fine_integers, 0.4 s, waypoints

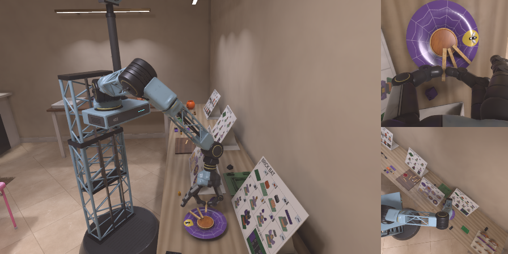R 736 -47 62, 3 -27 -96, -90 -42 8, 3, tips 0 -16 158, 30 109 168, 0 11 160, -30 110 169. Base. Camera 1153 -839 792, -50 80 -34, 85 53 -2
73633,-4698,6242,24691,-15610,2517,331,0,-1558,15779,3034,10931,16813,0,1103,16003,-3034,10961,16854,0,0,0

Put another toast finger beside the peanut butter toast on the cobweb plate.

73560,-4543,5404,24732,-15556,2535,0,0,-1312,15656,3034,10916,16817,0,788,15827,-3034,10955,16859,5,-1,0
